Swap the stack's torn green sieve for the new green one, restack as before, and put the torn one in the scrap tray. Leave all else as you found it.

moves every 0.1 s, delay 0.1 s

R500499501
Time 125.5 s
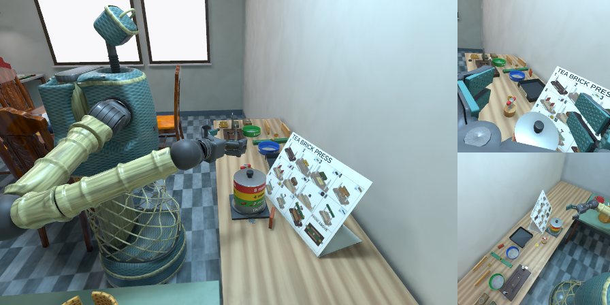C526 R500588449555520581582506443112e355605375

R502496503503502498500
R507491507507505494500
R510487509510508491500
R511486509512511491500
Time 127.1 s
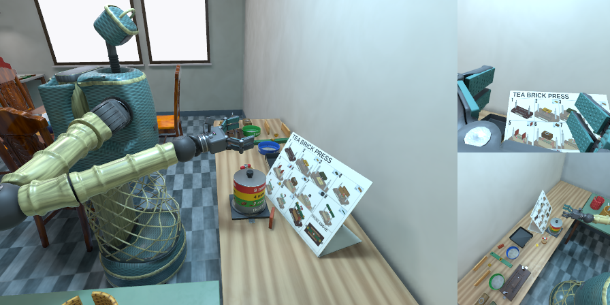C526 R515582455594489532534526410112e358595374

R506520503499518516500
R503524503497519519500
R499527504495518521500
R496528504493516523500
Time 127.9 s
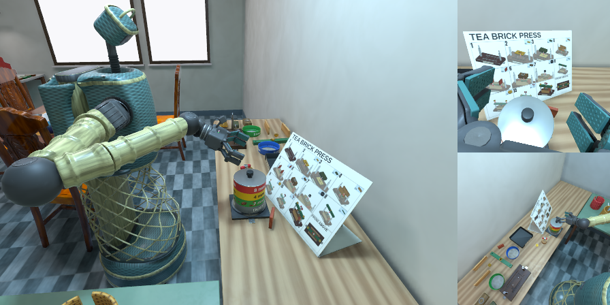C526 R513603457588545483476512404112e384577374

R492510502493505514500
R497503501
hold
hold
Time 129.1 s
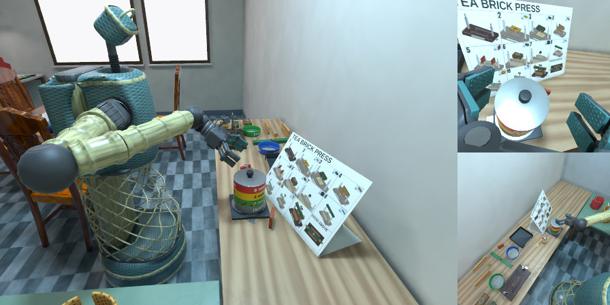C526 R511607458578557475469500405112e394570376

R510515500500499500460
R516522500500499500460
R518525499500499500460
R515523500
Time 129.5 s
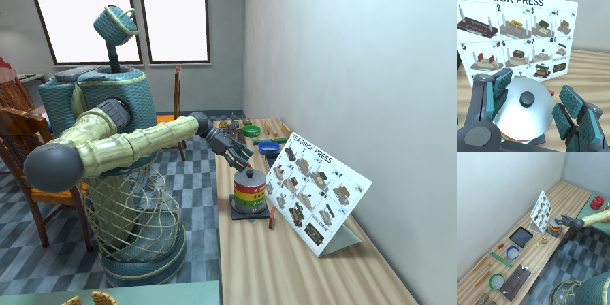C526 R516614457578557475470500405061e397570377

R511516500500499500482
R506511500
R503507499
R501503500
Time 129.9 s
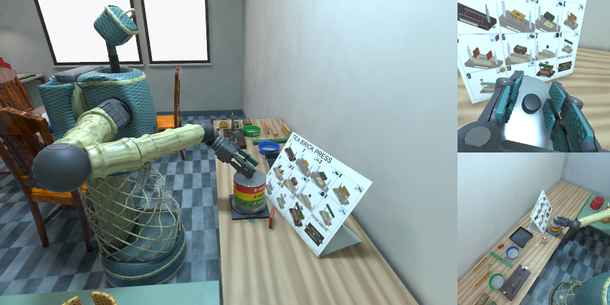C526 R520621457578558476471500404042e401570378

hold
hold
R500499501500500500477
hold
R500500500
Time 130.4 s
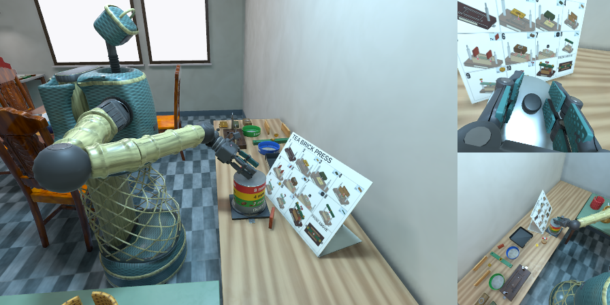C526 R520622457578558476471500404039e401570378

hold
R500499500501500499500
R500498500504500499492
R500497500506500498500
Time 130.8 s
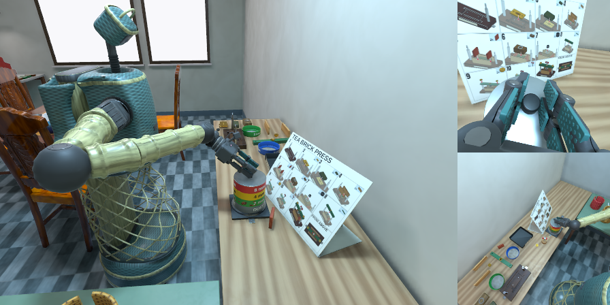C526 R520622457579557476471501404026e401571378

R499496499506500498500
R499494500504500499500
R500490500501500500500
R500485502497500501500
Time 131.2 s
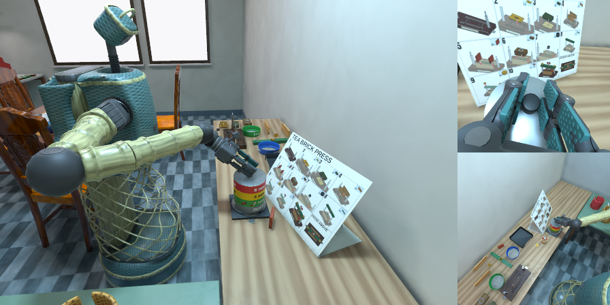C526 R520620456580557481471508405026e397572377

R500484503493501502500
R500487503493501501500
R500493502
R500497500499500500500
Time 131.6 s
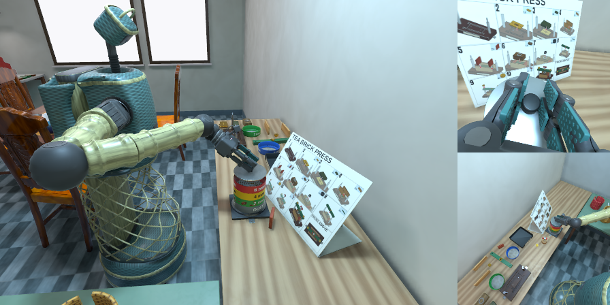C526 R520615457578557476470501404026e400569378

hold
hold
R499500488500502500500
R498500472500504500500
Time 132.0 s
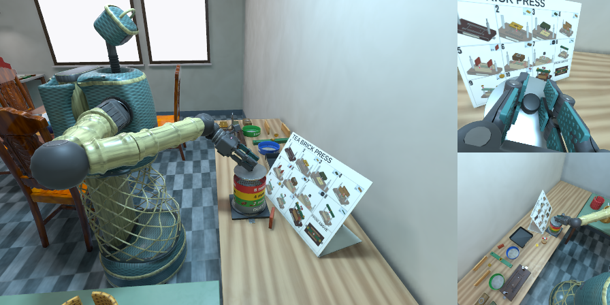C526 R521614457578557476470500404026e400568378

R498499458500505500500
R498500451500507500500
R498501448500508500500
R498502448500508500500
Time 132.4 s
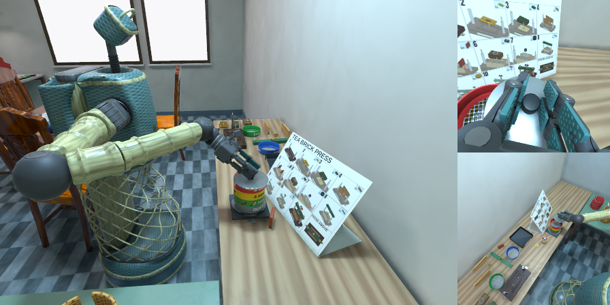C526 R520614439576558470463500407026e389575375

R498506449500508499500
R498512450499507499500
R498519453499507500500
R498525455500507500500
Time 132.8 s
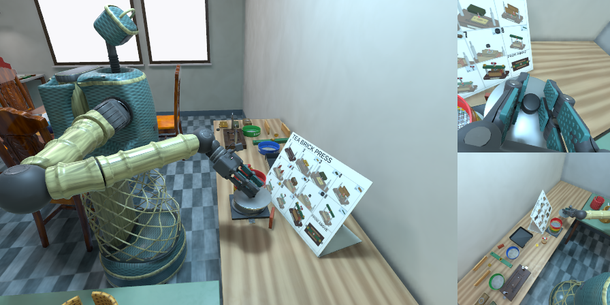C526 R519618416572557461453500412026e376583373

R498527456500507500500
R498526456499506500500
R498527457500506500500
R498527456500507500500
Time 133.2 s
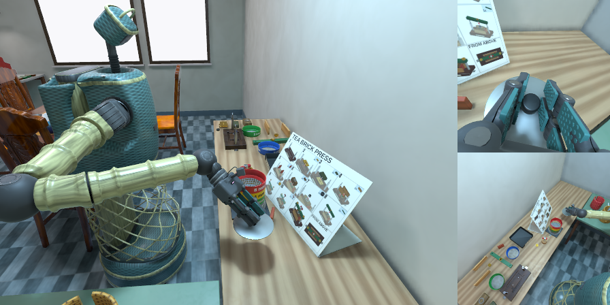C526 R518630396568557454444500417026e369588373

R499527456500507500500
R499527457500506500500
R498526457499506500500
R497527459499506500500
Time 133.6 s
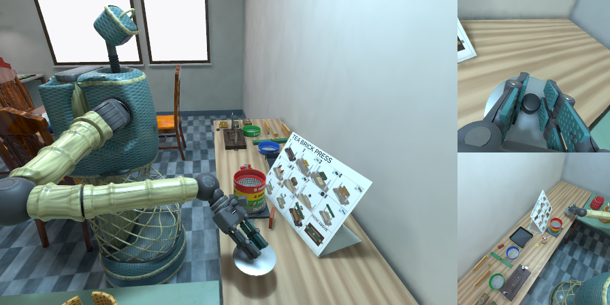C526 R517642376563558448436500423026e366591373

R499526470500505500500
R499524483500503500500
R500516494
R500508501
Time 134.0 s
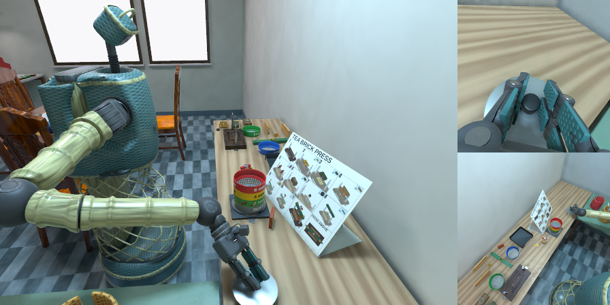C526 R516655361559558443431500428026e368591373

R500501504
hold
hold
hold
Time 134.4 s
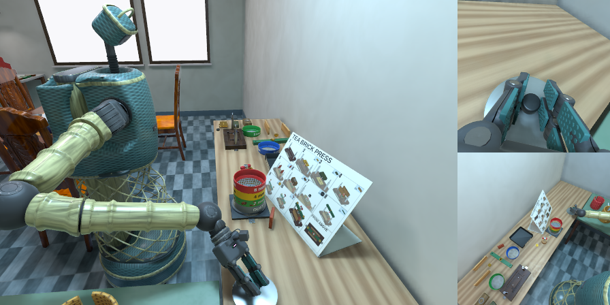C526 R516657360559557443431500428026e368590373

R500501502500500500518
hold
hold
R500500500
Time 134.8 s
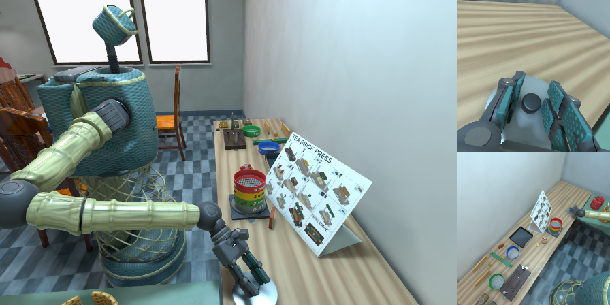C526 R516657361559557443431500428045e369590373

R500498500
R500487500
R499474503500500500493
R497468518500498500500
